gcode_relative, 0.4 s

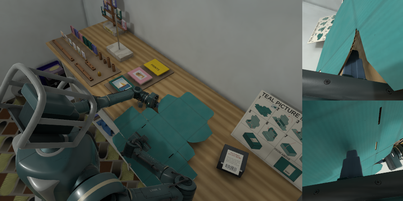R 435 37 891, 67 35 -65, -13 92 36, 0. L 647 111 905, 32 -93 -19, -11 16 -98, 0. Base. Camera 10 -520 1941, 44 53 -73, 77 -64 0

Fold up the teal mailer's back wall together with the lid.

T1 G91 G1 X0.7 Y0.2 Z-33.7
T2 G91 G1 X-3.5 Y0.7 Z1.1 A-1.3 B0.0 C-0.7 S0.0
